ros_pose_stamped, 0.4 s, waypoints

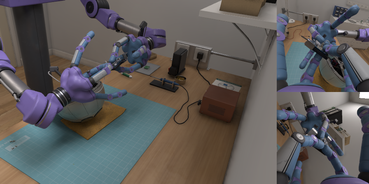R 672 -232 1012, 23 93 28, 83 -34 44, 0, tips 0 -9 163, 116 0 177, 0 9 164, -115 0 177. L 678 -193 1006, -15 -98 -15, -56 -4 83, 4, tips 0 13 179, 116 0 177, 0 -11 178, -115 0 177. Camera 1091 -835 1336, -38 78 -50, 88 47 8
right_pose: {position: {x: 0.6725, y: -0.2324, z: 1.0119}, orientation: {x: -0.369, y: -0.471, z: -0.730, w: 0.330}}
right_gripper: {position: 0.0000}
right_thumb: {thumb_x: 0.0000, thumb_y: -0.0094, thumb_z: 0.1633}
right_index: {index_x: 0.1157, index_y: 0.0000, index_z: 0.1770}
right_middle: {middle_x: 0.0003, middle_y: 0.0089, middle_z: 0.1638}
right_ring: {ring_x: -0.1152, ring_y: 0.0000, ring_z: 0.1766}
left_pose: {position: {x: 0.6775, y: -0.1935, z: 1.0062}, orientation: {x: 0.708, y: -0.269, z: 0.139, w: 0.638}}
left_gripper: {position: 0.0040}
left_thumb: {thumb_x: 0.0000, thumb_y: 0.0130, thumb_z: 0.1788}
left_index: {index_x: 0.1161, index_y: 0.0000, index_z: 0.1773}
left_middle: {middle_x: 0.0000, middle_y: -0.0106, middle_z: 0.1778}
left_ring: {ring_x: -0.1150, ring_y: 0.0005, ring_z: 0.1770}

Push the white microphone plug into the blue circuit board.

right_pose: {position: {x: 0.6722, y: -0.2279, z: 1.0123}, orientation: {x: -0.371, y: -0.485, z: -0.707, w: 0.357}}
right_thumb: {thumb_x: 0.0000, thumb_y: -0.0017, thumb_z: 0.1569}
right_index: {index_x: 0.1156, index_y: 0.0000, index_z: 0.1770}
right_middle: {middle_x: 0.0003, middle_y: -0.0021, middle_z: 0.1549}
right_ring: {ring_x: -0.1153, ring_y: 0.0000, ring_z: 0.1765}
left_pose: {position: {x: 0.6759, y: -0.1890, z: 1.0042}, orientation: {x: 0.680, y: -0.232, z: 0.139, w: 0.681}}
left_gripper: {position: 0.0000}
left_thumb: {thumb_x: -0.0010, thumb_y: -0.0200, thumb_z: 0.1538}
left_index: {index_x: 0.1163, index_y: 0.0000, index_z: 0.1766}
left_middle: {middle_x: 0.0010, middle_y: 0.0285, middle_z: 0.1448}
left_ring: {ring_x: -0.1151, ring_y: 0.0005, ring_z: 0.1769}
